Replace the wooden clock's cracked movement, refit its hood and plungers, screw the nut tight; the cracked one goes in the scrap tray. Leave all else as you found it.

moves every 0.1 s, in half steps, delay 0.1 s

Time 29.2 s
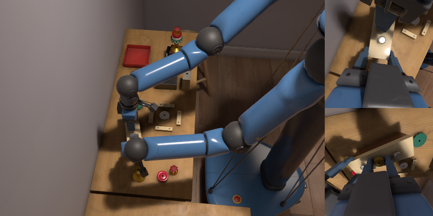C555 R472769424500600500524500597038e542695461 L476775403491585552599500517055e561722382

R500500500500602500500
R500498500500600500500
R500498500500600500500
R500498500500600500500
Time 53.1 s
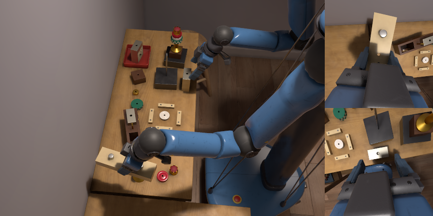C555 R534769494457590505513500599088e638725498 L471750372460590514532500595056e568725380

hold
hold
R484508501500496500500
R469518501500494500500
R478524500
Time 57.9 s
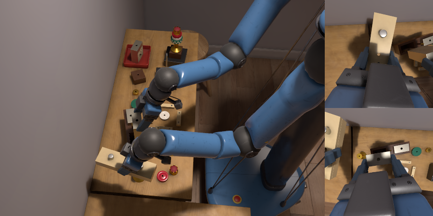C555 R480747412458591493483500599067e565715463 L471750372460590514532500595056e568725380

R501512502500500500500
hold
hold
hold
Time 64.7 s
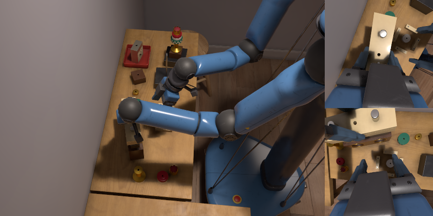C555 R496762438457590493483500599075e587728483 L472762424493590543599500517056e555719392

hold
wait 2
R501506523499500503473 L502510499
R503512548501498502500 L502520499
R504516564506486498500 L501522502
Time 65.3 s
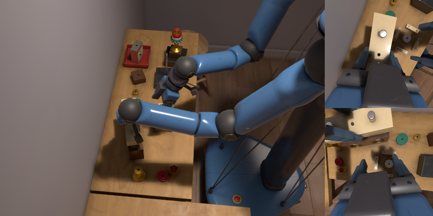C555 R496763443457590493482500598075e589729486 L472765424493590543599500517056e555719392

R499518572512474497500 L501520502
R488516580521458491500 L500518500
R470510586527442487500 L502514499
R454502583528434484500 L500510500
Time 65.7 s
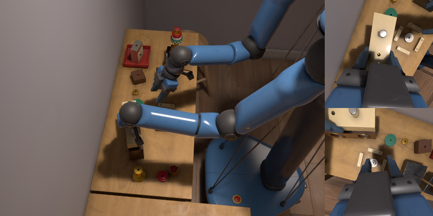C555 R493767461465593493452489587048e588729489 L472769425493590543599500517056e556719392

R439496576527432480500 L500508500
R431496567525430479500 L500508500
R430504560521430477500 L500508500
R443526552516434477500 L500508500
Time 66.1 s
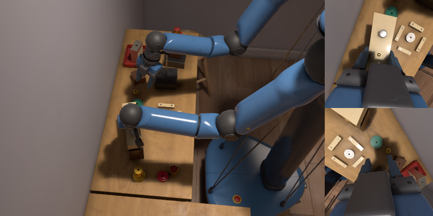C555 R478767476484599496413488548048e566722489 L472771425493590542599500517056e556719392

R459544539513440480500 L500508500
R475548524508452483500 L502508499
R488544510506466487500 L502508499
R498548504504480492500 L502508499
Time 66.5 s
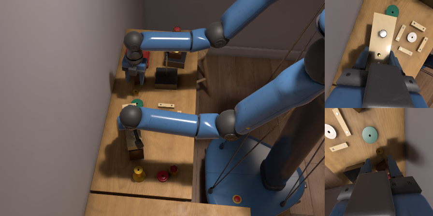C555 R471778482500600500401500511048e552713490 L472774425493590542599500517056e556719392

R501550502 L502506499
R501542502500498500500
R498532501
R500522500 L501500502
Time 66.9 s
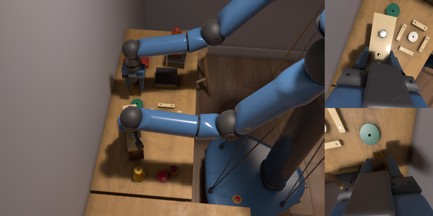C555 R471787483501600500400501508048e549711490 L472774424493590542599500517056e556719392

R502516499
L500500500
R500502500
hold
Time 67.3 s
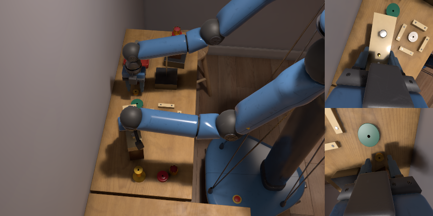C555 R472789483500600500400500509048e549711490 L472775424493590542599500517056e556719392

hold
hold
R500510500 L500500500500500500514
R499522503
R499522503
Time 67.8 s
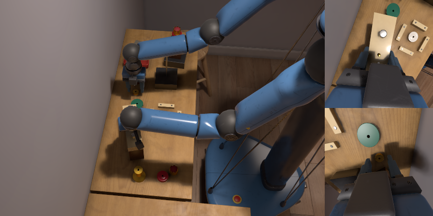C555 R471792483500600500400500509048e548710490 L472775424492590542599500517056e556719392

R501518502
R500514500
R500510500 L502500499
R500508500 L504500488503500501500
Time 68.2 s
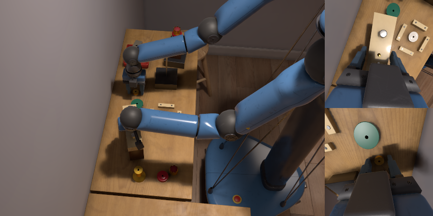C555 R471795483500600500400500509048e546709490 L472775424493590542599500517070e556719392

R500506500 L505500475504500499500
L506500465506500501500
L507500460507500503500
L510500453507500500500
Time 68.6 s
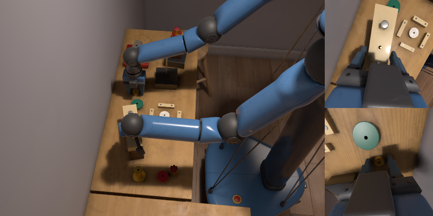C555 R471796483500600500400500509048e546708490 L473775417492589546599500517070e558721388

R502500499 L510500450507500500500
L510500453507500503500
L508500457506500501500
L506500462506500501500
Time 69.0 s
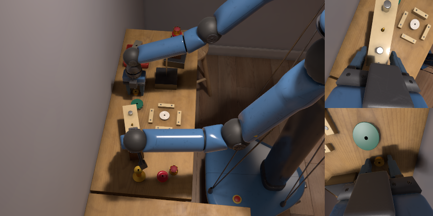C555 R471796483500600500400500509048e546708490 L475775407491586550599500517070e560722384

L505500471
L503500486503500501500
L501498497
hold
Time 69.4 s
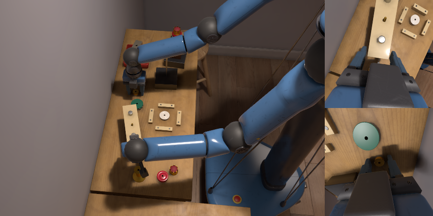C555 R471796483500600500400500509048e546708490 L476775403491585553599500517070e561722382

hold
R500500500500500500460 L500500500499500498460
R500500500500500500460 L500500500500500500460
R500498500500500500460 L500500500500500500460
L502500499500500500460
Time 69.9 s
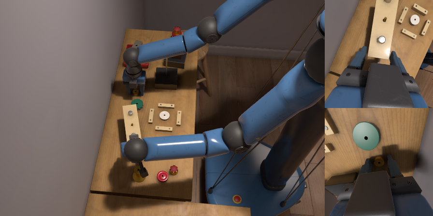C555 R471796483500600500400500509048e546708490 L476775403491585552599500517057e560722382

L502498499500500500490
R500500500500500500463 L500498500500500500490
L500500500500500500490
hold
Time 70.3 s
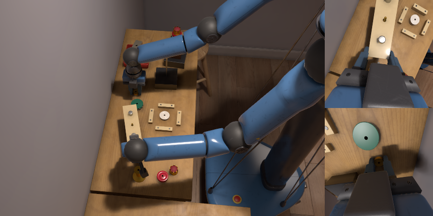C555 R471796483500600500400500509027e545708490 L476775403491585552599500517055e560722382

R500498500
R501484502
R500466500500498500500
R501452497501494502500
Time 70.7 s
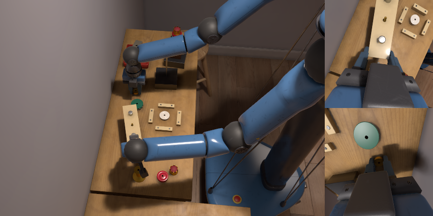C555 R471791483500600500400500507027e547710490 L476775403491585552599500517055e560722382

R500442493499486503500
R500434474498470511500
R497432452498454518500
R498438432498444523500
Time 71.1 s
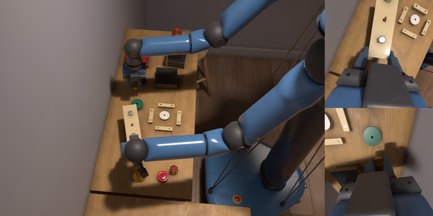C555 R471778477492600498401492486027e555716488 L476775403491585552599500517055e560722382

R497446418499442524500
R498452413504442524500
R498454413506442520500
R501456413509444511500
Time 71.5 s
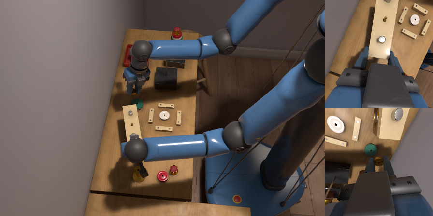C555 R471767459477597493420477444027e561719483 L476775403491585552599500517055e560722382

R502456412513444501500
R505458413515444490500
R506458415516444485500
R507462419514446481500
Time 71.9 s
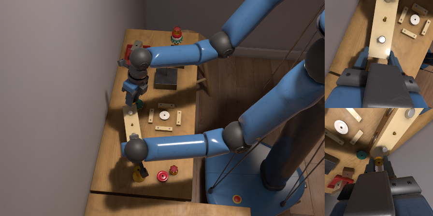C555 R472757437486599496455490411027e554712473 L476775403491585552599500517055e561722382

R508468425511450481500
R509484437508458483500
R506500451506468487500
R502514470503476493500
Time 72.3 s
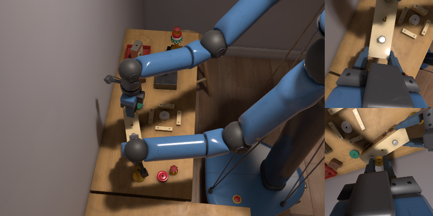C555 R473754425498600500480499402027e545700463 L476775403491585552599500517055e560722382

R502522484501482497500
R502520496499490498500
R500514500
hold
